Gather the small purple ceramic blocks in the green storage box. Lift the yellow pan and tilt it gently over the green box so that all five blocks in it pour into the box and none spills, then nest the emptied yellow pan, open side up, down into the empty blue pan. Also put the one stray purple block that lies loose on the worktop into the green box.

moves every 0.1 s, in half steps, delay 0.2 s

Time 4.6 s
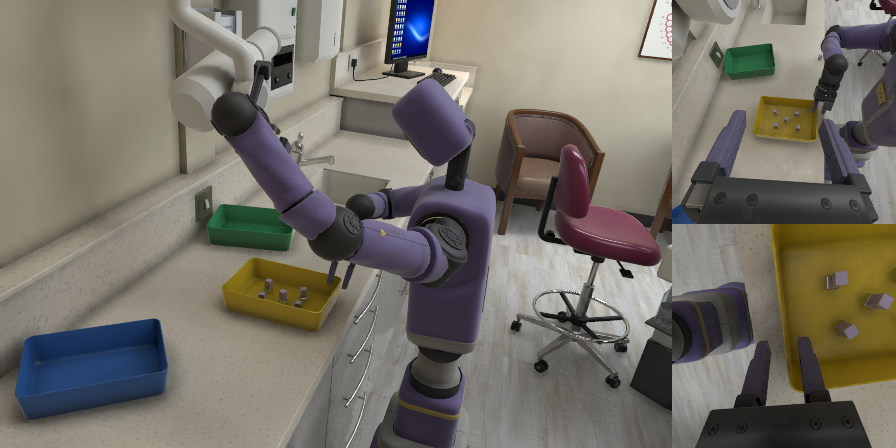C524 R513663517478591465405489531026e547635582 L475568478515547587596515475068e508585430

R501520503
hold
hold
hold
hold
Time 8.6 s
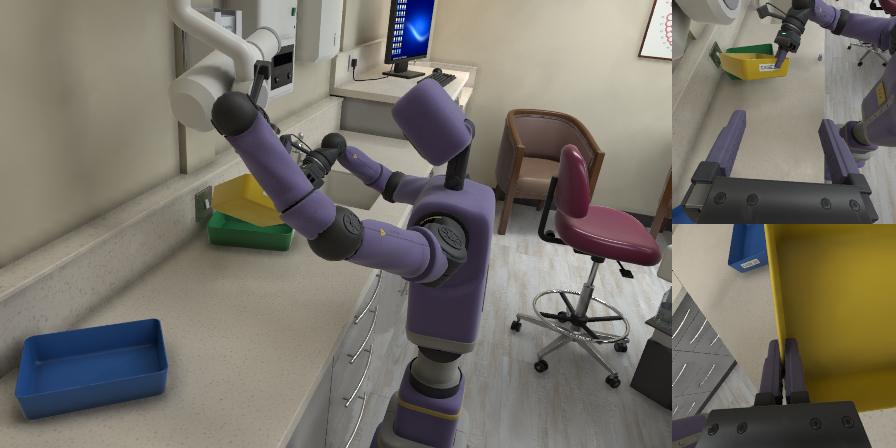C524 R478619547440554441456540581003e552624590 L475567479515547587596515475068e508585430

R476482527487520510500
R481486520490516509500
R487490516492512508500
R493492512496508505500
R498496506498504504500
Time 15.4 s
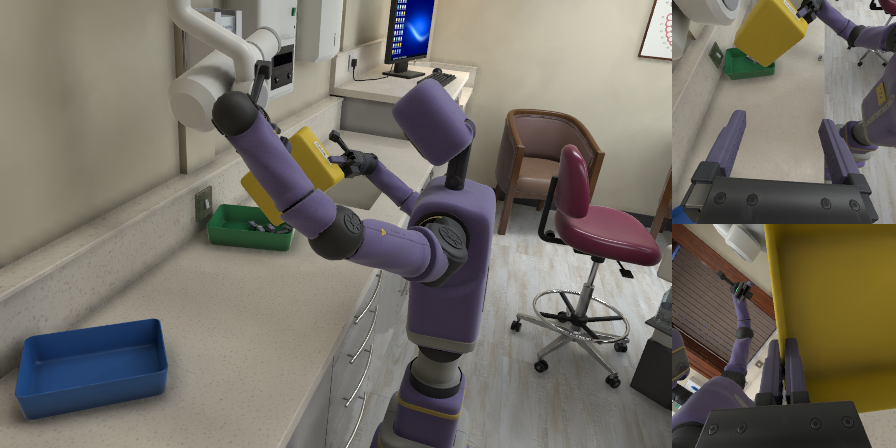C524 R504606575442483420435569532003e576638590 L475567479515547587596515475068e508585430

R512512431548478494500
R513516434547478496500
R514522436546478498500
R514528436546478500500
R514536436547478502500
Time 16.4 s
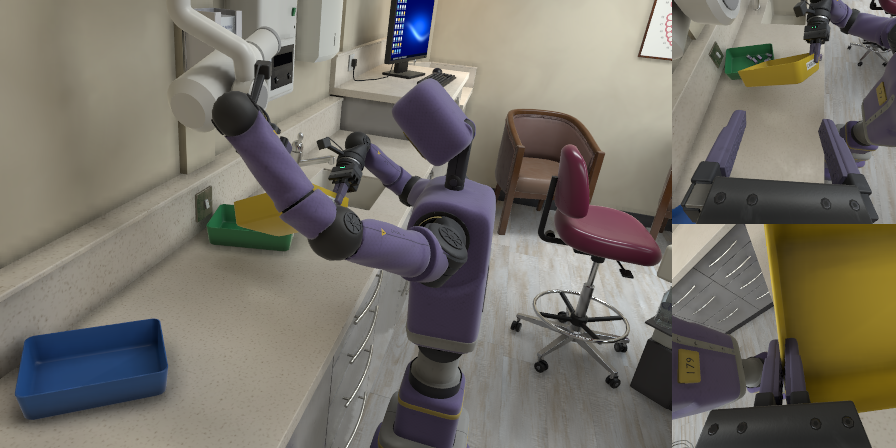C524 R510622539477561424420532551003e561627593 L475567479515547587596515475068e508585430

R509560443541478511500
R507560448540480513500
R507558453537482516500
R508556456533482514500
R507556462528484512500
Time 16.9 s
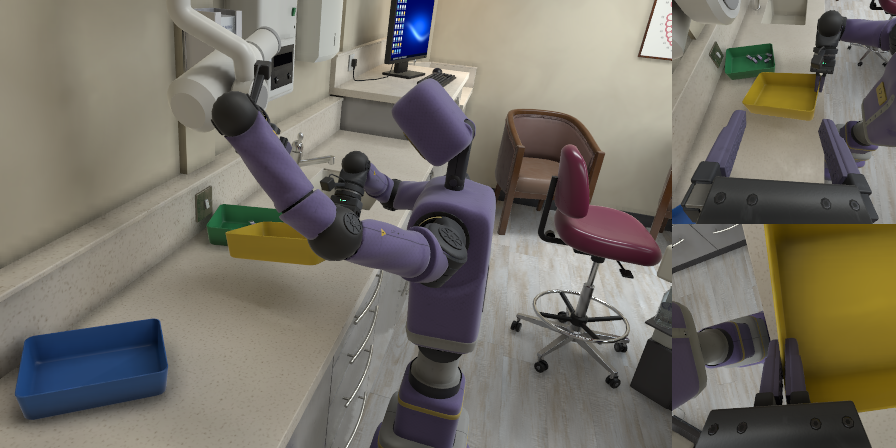C524 R511640524481585450409504541003e547629585 L475567479515547587596515475068e508585430

R504558476518490510500
R503562488510494507500
R505560498
R504552502
R503544503
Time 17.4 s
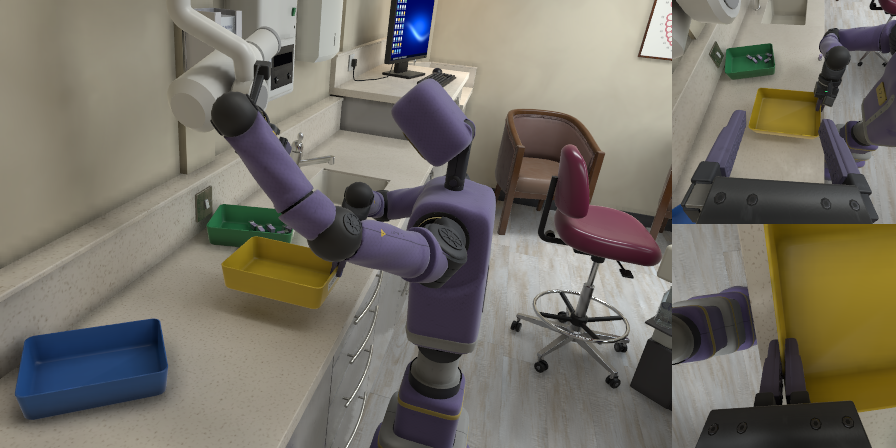C524 R512656516478591464405490531003e545636579 L475567478515547587596515475068e508585430

R504538502
R502530501
R502520501
R504510502
hold
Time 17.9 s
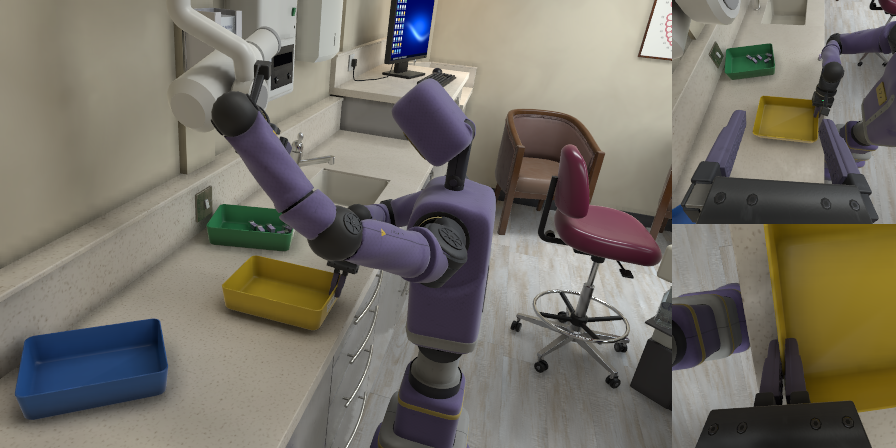C524 R512668516478591464405490531003e549641579 L475567478515547587596515475068e508585430

hold
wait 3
R500500504
hold
hold
hold
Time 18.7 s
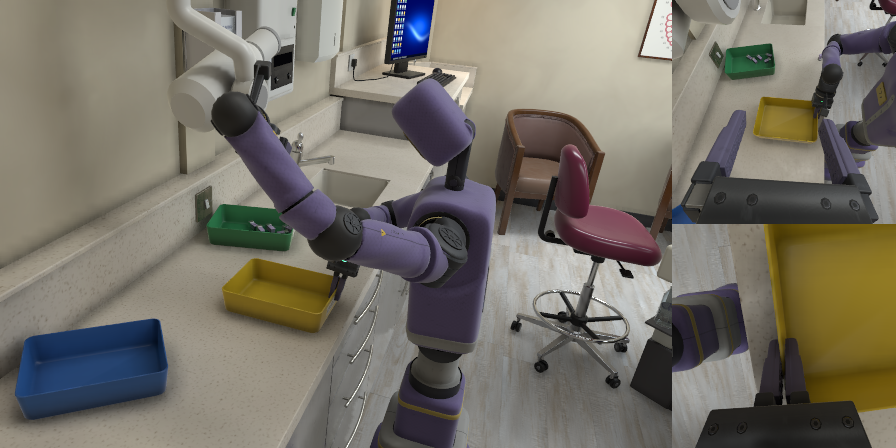C524 R512668516478591464405490531003e550641580 L475567478515547587596515475068e508585430

R504500502500500500527
hold
hold
hold
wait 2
R504488502
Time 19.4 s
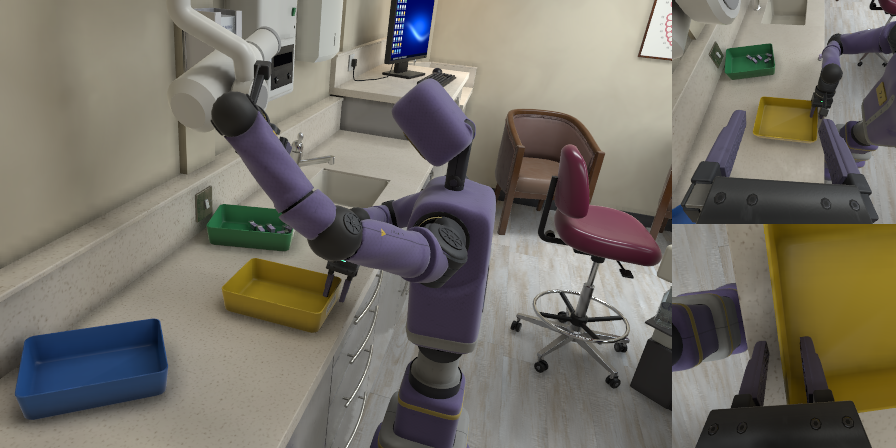C524 R512669516478591464405490531030e550641580 L475567479515547587596515475068e508585430

R506470500
R508448501
R510424507
R515410521
R519406538
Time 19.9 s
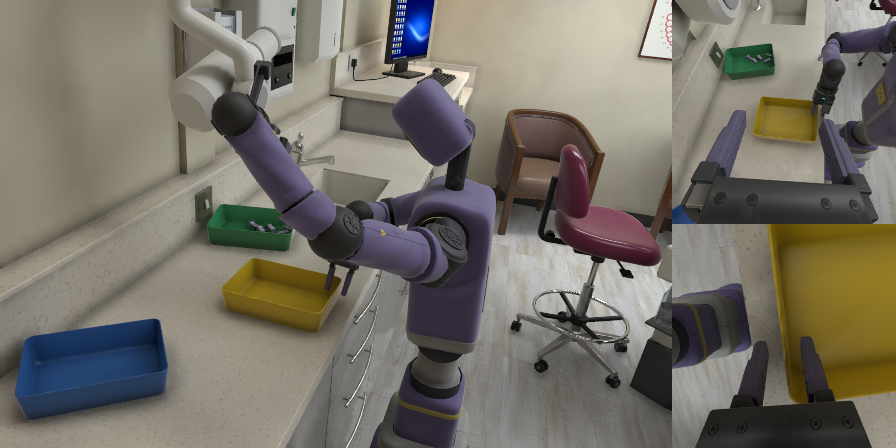C524 R513660517478591464405490531030e546636580 L475567478515547587596515475068e508585430

R520404550
R522404557
R520406556e521434533
R519408552e521430526
R518414545e525434523
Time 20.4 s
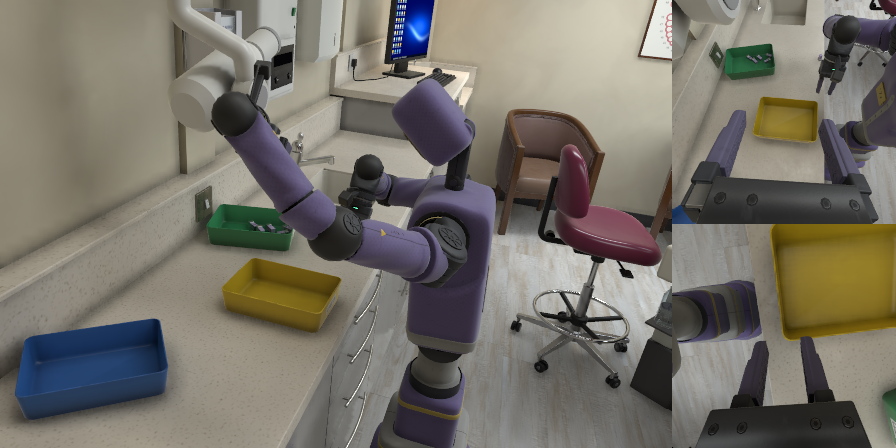C524 R517634529478591464406489531030e548619589 L475567479515547587596515475068e508585430

R516426535e520442515
R513442527e518454510
R509458519e511468505
R506474511e506484502
R505488504
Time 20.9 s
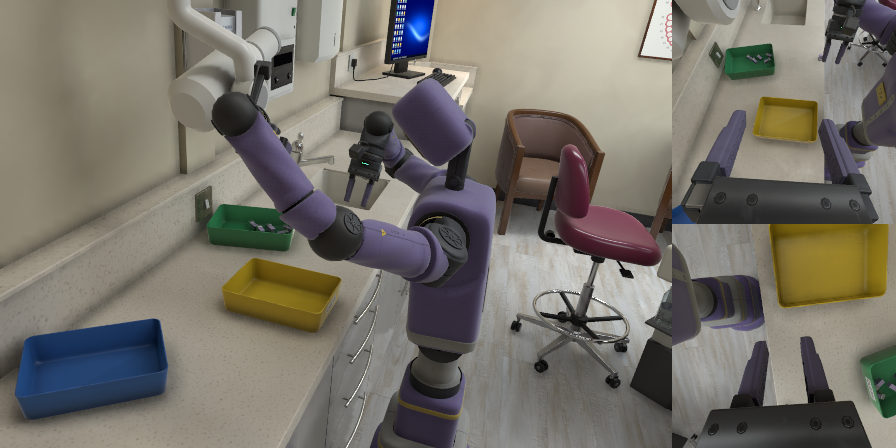C524 R521614539478591464405489531030e554605593 L475567479515547587596515475068e508585430

hold
hold
L504498502
R502504501 L504496502
R502514501e496516500 Le496502516
R504524502e494526500 Le494504524
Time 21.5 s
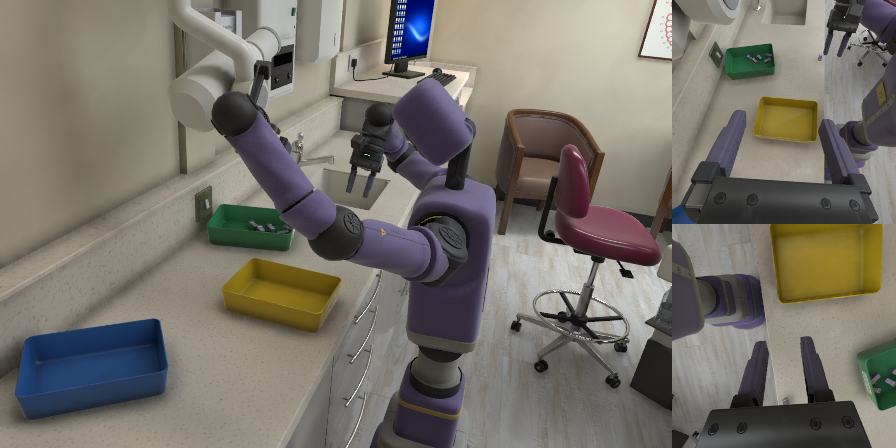C524 R521612540478591464405490531030e554604594 L475567479515547587596515475068e508584430

R504530502e492532499 Le496504531
R502530501e492534499 Le497502533
R503530499e494534500 Le498502536
R504528500e494530500 L506500500e500500537
R504520500e496524500 Le502498531
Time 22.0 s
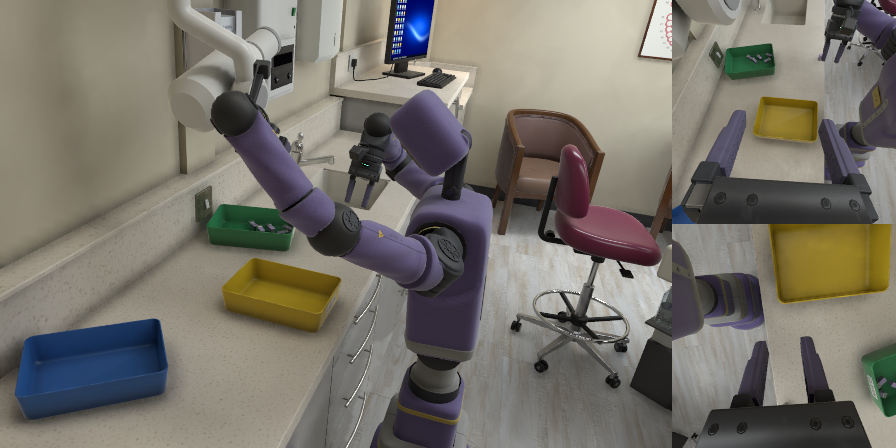C524 R521620540478591464405490531030e553613594 L475567479515547587596515475068e507585437

R504510502e497516501 L506502502
L506500502
hold
R503500499
hold
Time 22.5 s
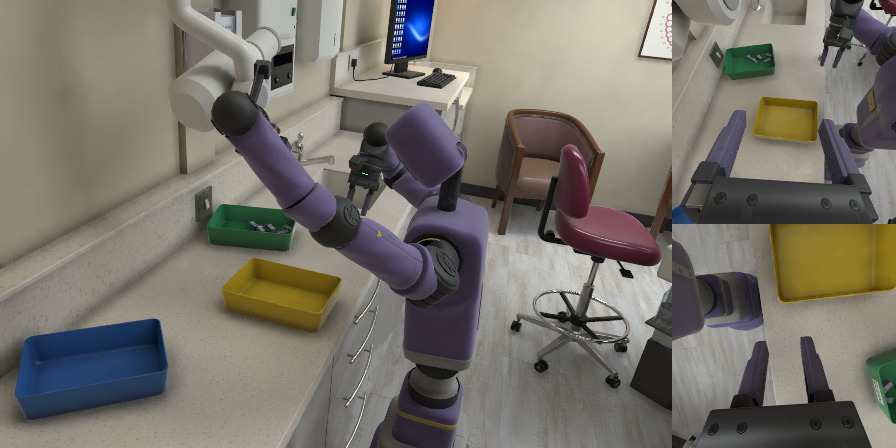C524 R521624540478591464405490531030e553616594 L475567479515547587596515475068e507585441

R503500499
L507510503499500502460
L515530506495500502460
L525556508488500502460
L538584514481498503468e509558432
L546604519476498505500e519556434
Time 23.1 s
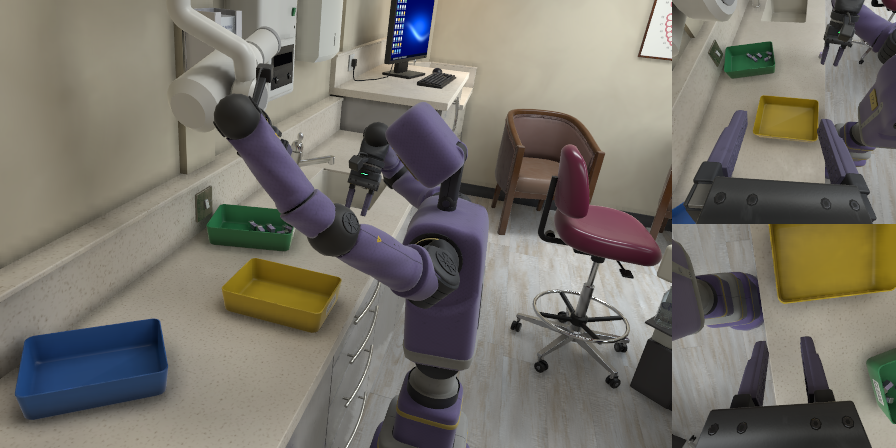C524 R521624540478591464405490531030e553616594 L477572480515550586596515475051e507592433

L550616521473500508500e520548448
L552618522469500506500
L553618523467500506500
L553618523466500508500
L553616523468500508500
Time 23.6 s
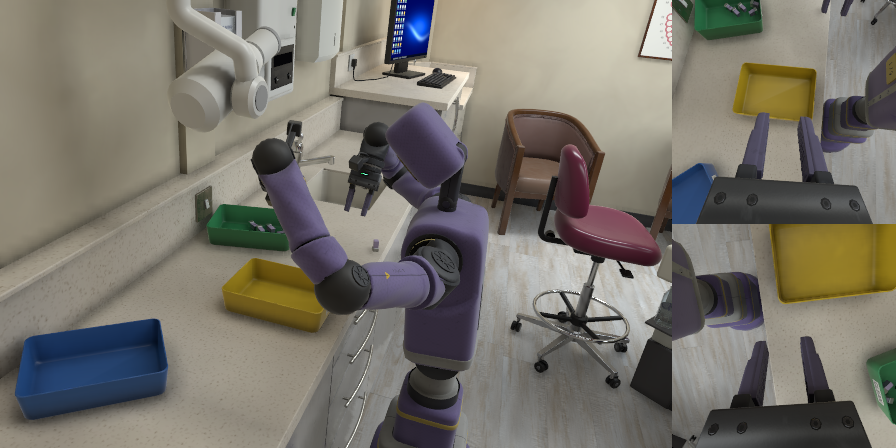C524 R521624540478591464405490531030e553616594 L489602486510570571595513473027e513605419

L552616520469500506500
L550616521471500507500
L544610519475498507500e486508512
L535598515483500504500e486508513
L526582511490500502500
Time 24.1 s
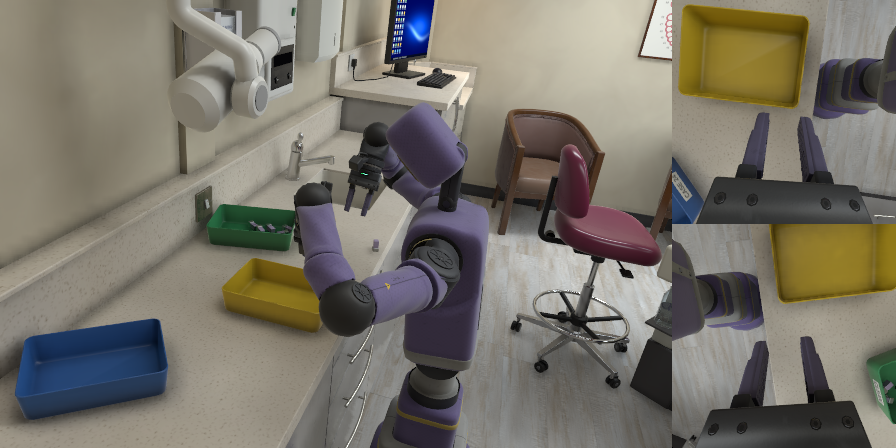C524 R521624540478591464405490531030e553616594 L502634492504588548595512470027e513609418

L519560506496500500500
L514536504
L506516500
hold
L503498499
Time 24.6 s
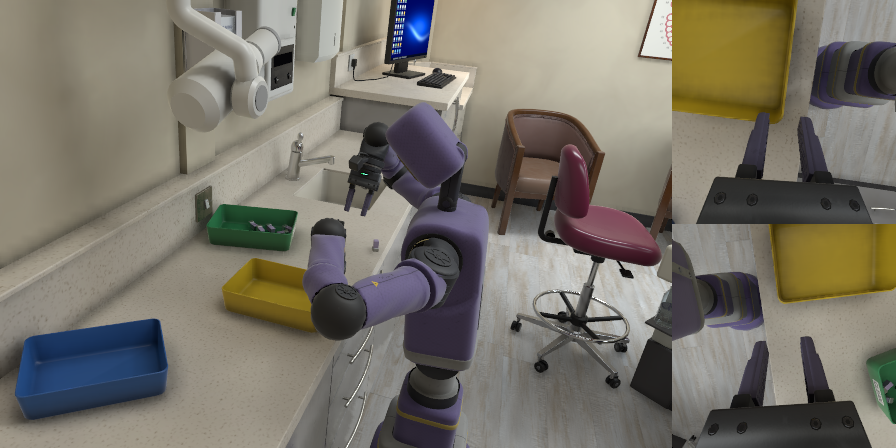C524 R521624540478591464405490531030e553616594 L507651495503591542595511469027e511613419

hold
L504504502
L503516508
L503528514
L503540514
L502546512
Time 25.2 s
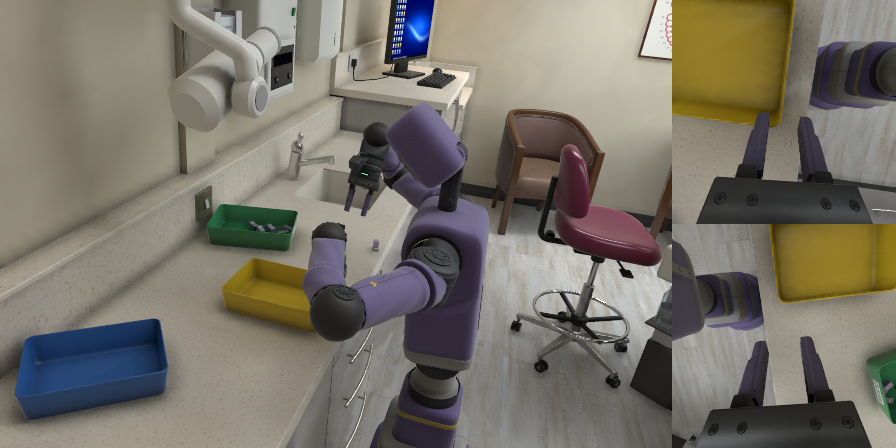C524 R521624540478591464405490531030e553616594 L507654496503591542595511470027e509614421

L500542506
L499532502
L500524500
L502516501
hold
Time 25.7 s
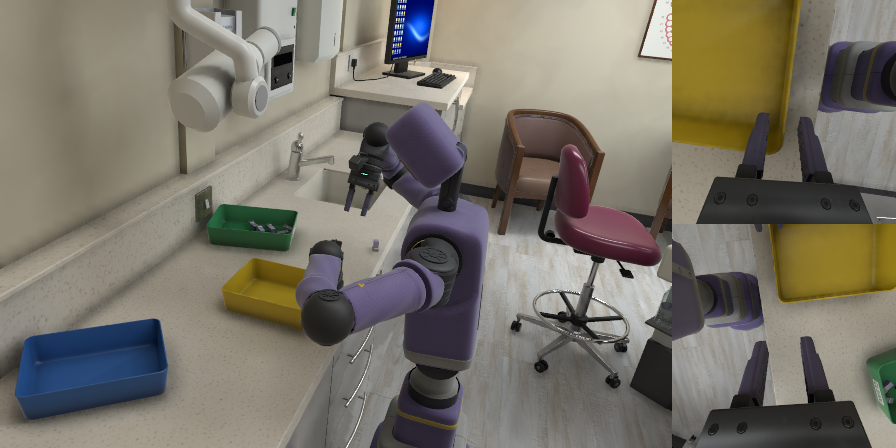C524 R521624540478591464405490531030e553616594 L506665498503591542595511470027e507618422

hold
L503500499
hold
L503498499498500499474
hold
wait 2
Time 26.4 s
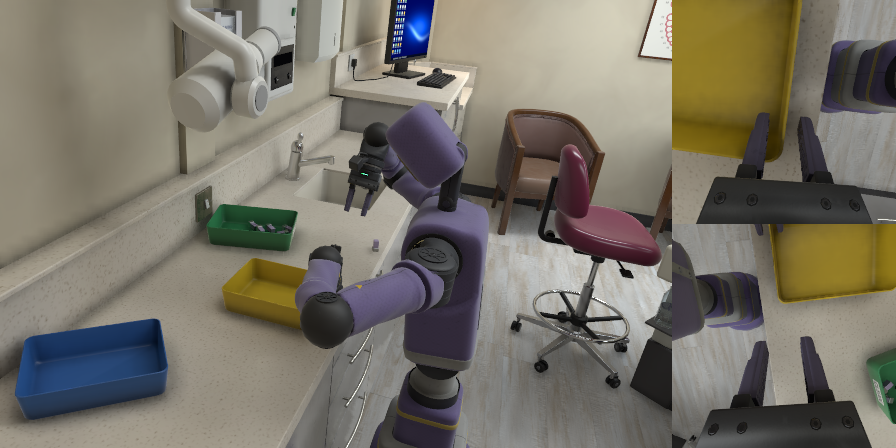C524 R521624540478591464405490531030e553616594 L507667498504591541595510469014e507618423

L502494501
L502480501
L503460499
L503442499
L493432495502498501500
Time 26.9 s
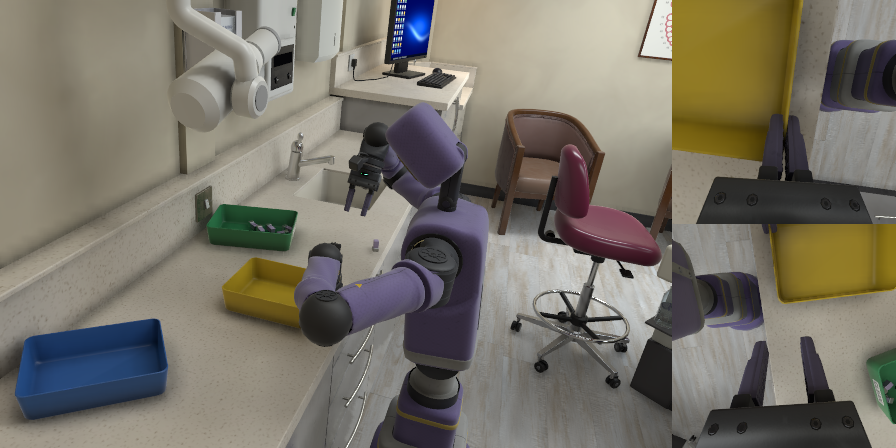C524 R521624540478591464405490531030e553616594 L506664498504591541595510469003e507617423

L471430481502492501500
L448442463502486501500
L429466448504480500500
L417486439504476500500
L412494437503474499500
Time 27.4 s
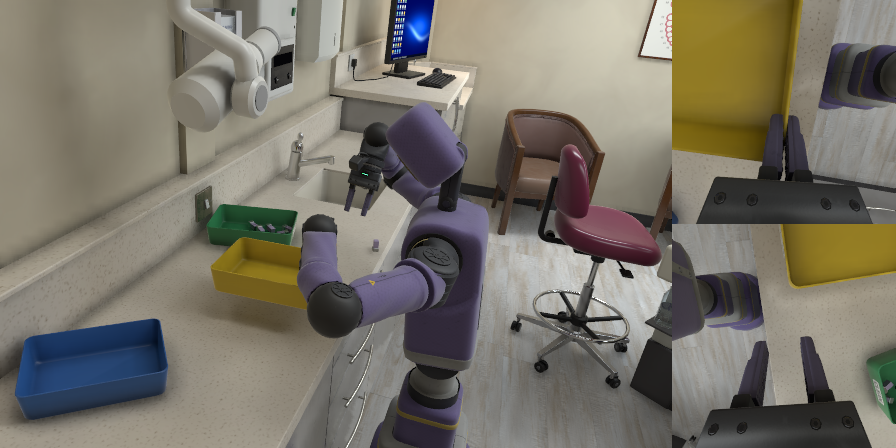C524 R521624540478591464405490531030e553616594 L498647493502591542597509477003e512613418

L410494436502474501500e515500489
L412494437502474501500
L412494437502474501500
L412494435502474501500
L412494435502474501500
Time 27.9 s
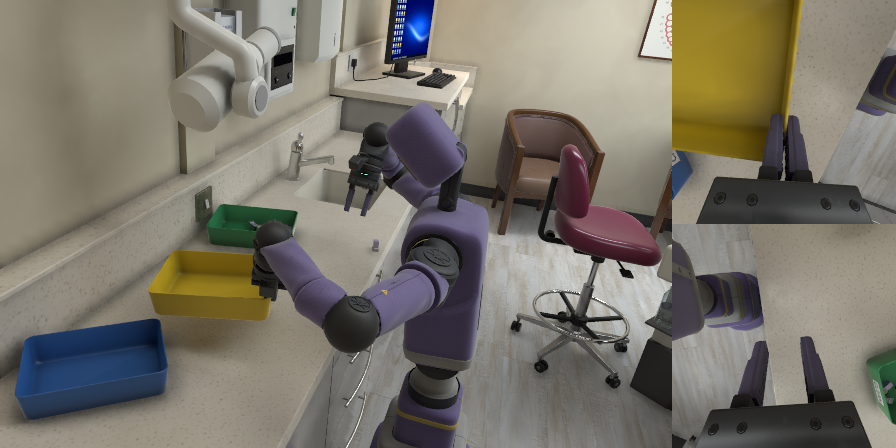C524 R521624540478591464405490531030e553616594 L474646475494590544600507500003e516614415

L413496438501474503500
L413496438501474503500
L419494440501476503500
L429494448501480503500
L440496457501482503500
